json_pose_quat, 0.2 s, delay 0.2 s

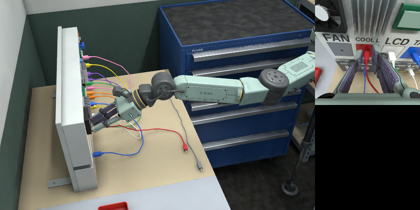R 1052 361 183, 86 18 -47, 24 -97 7, 22. Base. Camera 814 1185 914, 4 -78 -62, -100 -3 -3
{"arm": {"position": [1.052, 0.361, 0.183], "rotation": [0.033, -0.849, -0.121, -0.513], "gripper": 0.022}, "base": [0.000, 0.000, 0.000]}

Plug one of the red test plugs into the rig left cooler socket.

{"arm": {"position": [1.048, 0.361, 0.180], "rotation": [0.053, -0.817, -0.110, -0.564]}}
